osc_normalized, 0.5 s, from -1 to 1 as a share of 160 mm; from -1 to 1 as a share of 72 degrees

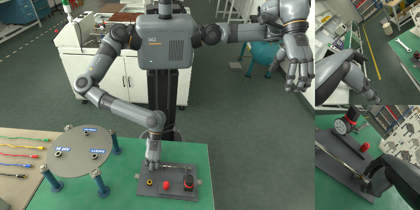R 517 -80 32, -2 -9 -100, 99 -17 -1, 26, tips 17 25 124, 25 68 125, 6 68 124, -13 40 67. L 498 340 471, 0 0 -100, -100 0 0, 96, tips 17 13 122, 29 -106 123, 6 -107 125, -18 -107 121. Base. Camera 989 -85 802, -76 3 -65, 5 100 -1

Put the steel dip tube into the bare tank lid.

[0.001, 0.001, -0.017, 0.000, 0.000, 0.000, 0.68, 0.003, 0.039, 0.000, 0.001, -0.033, 0.000, 0.000, -0.032, 0.000, 0.000, 0.000, 0.000, 0.000, 0.000, 0.000, 0.000, 0.000, 0.000, -1.00, 0.000, 0.000, 0.000, 0.000, 0.000, 0.000, 0.000, 0.000, 0.000, 0.000, 0.000, 0.000, 0.000, 0.000, 0.000]
